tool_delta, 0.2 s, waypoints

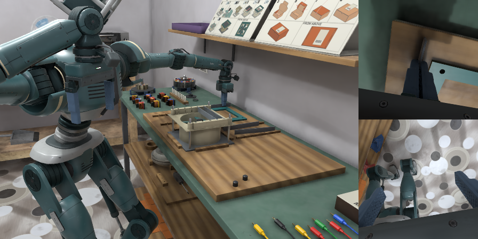R -206 233 734, 0 100 0, -45 0 -89, 110. L 247 485 1678, 0 100 0, 36 0 -93, 2. Base. Camera 1333, 0 33 95, 100 -1 0

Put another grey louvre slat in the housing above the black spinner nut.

R500500501 L477531469500500513498 B500500500
